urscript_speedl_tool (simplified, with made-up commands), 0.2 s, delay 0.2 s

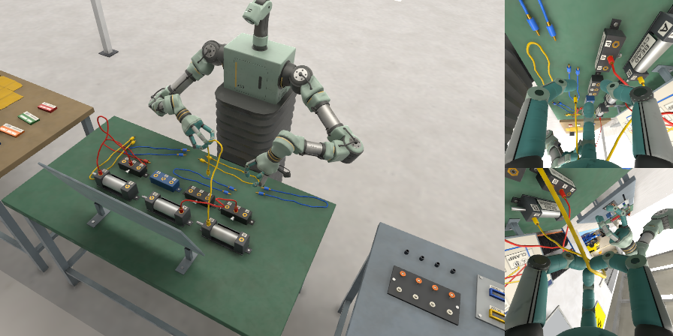R -124 960 1063, 67 34 -66, 56 -81 15, 8, tips 0 -12 132, 10 4 132, -11 5 133. L 66 1046 968, -43 90 7, 16 15 -98, 40, tips 0 28 147, 25 -14 147, -24 -14 147. Base. Camera 1234, 4 71 70, 100 -6 0

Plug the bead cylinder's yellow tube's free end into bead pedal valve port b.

right: speedl(in_tool([0.043, 0.004, 0.097, -0.13, 0.24, -0.09]), a=5)
right: rq_move(255)
right: set_thumb([0.000, 0.000, 0.000])
right: set_index([0.000, 0.000, 0.000])
right: set_middle([0.000, 0.000, 0.000])
left: speedl(in_tool([0.031, -0.089, 0.104, 0.14, -0.13, -1.18]), a=5)
left: rq_move(183)
left: set_thumb([0.000, 0.000, 0.000])
left: set_index([0.000, 0.000, 0.000])
left: set_middle([0.000, 0.000, 0.000])
set_base([0.000, 0.000, 0.00])
